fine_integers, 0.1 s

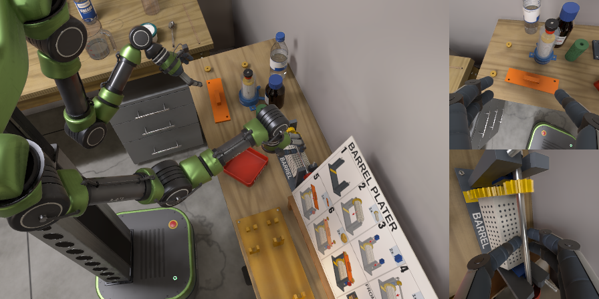R 707 66 122, 63 12 -77, 75 14 64, 7, tips 0 -12 146, 12 13 148, -12 13 147. L 388 384 199, 55 26 -80, 29 -95 -12, 92, tips 0 56 145, 12 -54 146, -12 -54 146. Base. Camera 492 -590 1356, -2 49 -87, 99 -9 -7
70652,6616,12223,16647,19993,7300,726,0,-1157,14635,1151,1262,14756,-1152,1296,14667,38796,38441,19917,-27746,-3569,-8958,9226,0,5554,14537,1151,-5382,14628,-1151,-5382,14628,0,0,0

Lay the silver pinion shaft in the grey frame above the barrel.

70147,6465,12771,16644,19997,7286,1287,0,-1460,14628,1151,1607,14748,-1151,1650,14661,41404,38846,14698,-28573,-2793,-8961,9278,0,5611,14516,1151,-5417,14625,-1151,-5418,14625,-17,-17,0
